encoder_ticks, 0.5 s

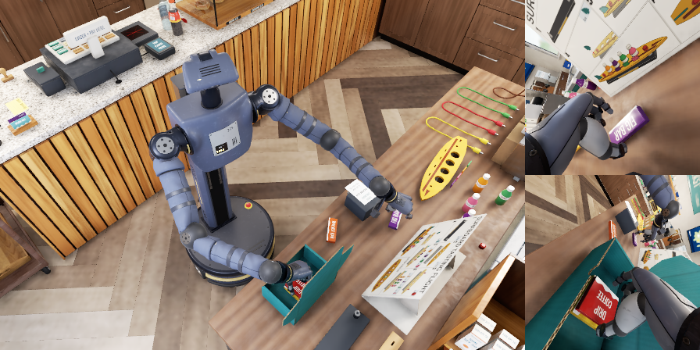R joints 58 14 -43 58 75 -73 -81, 664 -51 57, 32 6 -94, -16 99 1, 56, tips 14 -2 124, 16 94 126, 6 45 63, -10 42 56, -22 41 51. L joints 50 36 -36 64 13 -78 32, 670 464 45, -14 30 -94, -89 -46 -1, 41, tips 15 -8 125, 15 -85 126, 6 -44 73, -10 -40 65, -22 -39 58. Torso joints 684. Base. Camera 1026 -455 1349, -51 35 -78, 59 81 -2
2706,2206,1553,2713,2903,1218,1126,56,14,-2,124,16,94,126,6,45,63,-10,42,56,-22,41,51,2621,2453,1642,2776,2192,1166,2415,41,15,-8,125,15,-85,126,6,-44,73,-10,-40,65,-22,-39,58,684,0,0,2048

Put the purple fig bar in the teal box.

2751,2219,1567,2765,2909,1159,1192,60,15,-5,124,15,97,126,6,44,73,-10,40,65,-21,40,58,2604,2440,1638,2744,2178,1205,2428,47,14,-4,124,15,-89,125,6,-43,75,-10,-40,67,-21,-39,60,684,0,0,2048
